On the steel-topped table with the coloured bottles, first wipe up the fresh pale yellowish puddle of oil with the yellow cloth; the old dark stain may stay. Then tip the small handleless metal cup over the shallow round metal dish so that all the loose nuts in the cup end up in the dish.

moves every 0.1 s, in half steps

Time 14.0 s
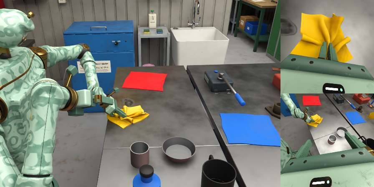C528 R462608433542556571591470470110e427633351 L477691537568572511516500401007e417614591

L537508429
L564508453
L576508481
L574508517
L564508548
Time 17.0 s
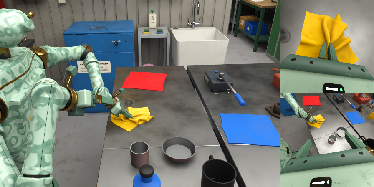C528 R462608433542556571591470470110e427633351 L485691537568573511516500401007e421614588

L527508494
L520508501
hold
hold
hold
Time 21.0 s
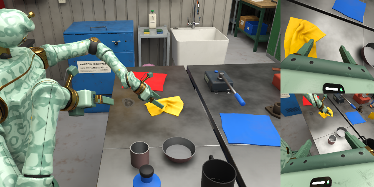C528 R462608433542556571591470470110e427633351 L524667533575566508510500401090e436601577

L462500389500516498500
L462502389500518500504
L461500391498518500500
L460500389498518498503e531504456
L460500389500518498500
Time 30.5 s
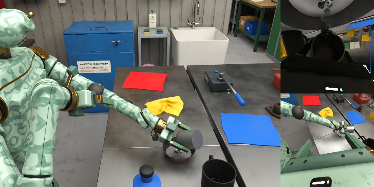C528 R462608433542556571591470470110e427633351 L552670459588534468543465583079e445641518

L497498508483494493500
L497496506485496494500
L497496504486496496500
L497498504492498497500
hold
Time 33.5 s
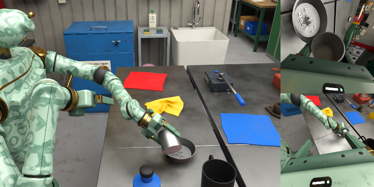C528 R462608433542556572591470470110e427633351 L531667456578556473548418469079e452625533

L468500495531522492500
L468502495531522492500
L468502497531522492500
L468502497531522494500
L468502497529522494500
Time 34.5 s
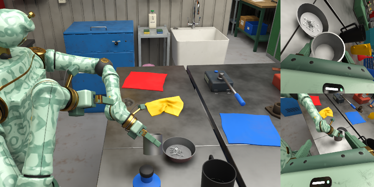C528 R462608433542556571591470470110e427633351 L514669454576560475513448415079e454616535

L468502495529524494500e505480497
L468502497529524492500e505478497
L468504497529522492500
L468502495529522492500
L468502495531524494500
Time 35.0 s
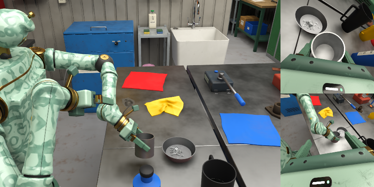C528 R462608433542556571591470470110e427633351 L505670453575562475490474404079e455610534

L470506498529524494500
L474520496527524494500
L480534497527522492500
L490546499523518493500
L496548499515512496500
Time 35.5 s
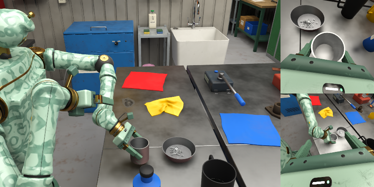C528 R462608433542556571591470470110e427633351 L500679453574563476470498405079e456609531

L498540502506506499500
L498528502502502498500
hold
L498504500500500500500
hold
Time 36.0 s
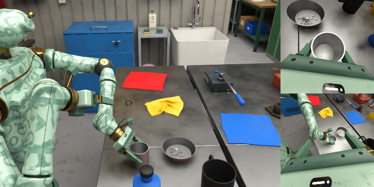C528 R462608433542556571591470470110e427633351 L500684453574563475468500405079e455613529

hold
L500500500500500500531
hold
hold
hold
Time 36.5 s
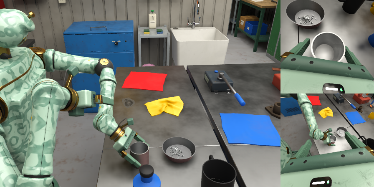C528 R462608433542556571591470470110e427633351 L500684453573563475468500405110e455613529

L498494502
L492474503
L483450506
L475426508
L468410509e503436523
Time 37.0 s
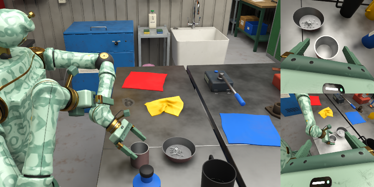C528 R462608433542556572591470470110e427633351 L496672454574563475468500405110e456607533

L466404511e501430522
L468408509e497434520
L475426508e496446516
L483448506
L492472503
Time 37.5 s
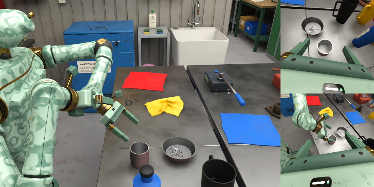C528 R462608433542556572591470470110e427634351 L489653456574563475468500405110e455592537

hold
hold
hold
hold
hold
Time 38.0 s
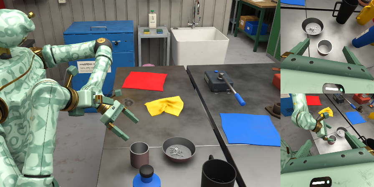C528 R462608433542556571591470470110e427633351 L489653457574563476468500405110e455591537

hold
hold
hold
hold
hold
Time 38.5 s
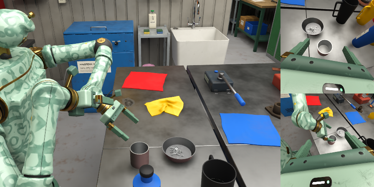C528 R462608433542556571591470470110e427633351 L489653457574563476468500405110e455591537

hold
hold
hold
hold
hold
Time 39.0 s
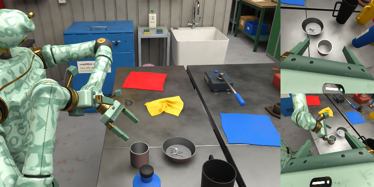C528 R462608433542556571591470470110e427633351 L489653457574563476468500405110e455591537

done
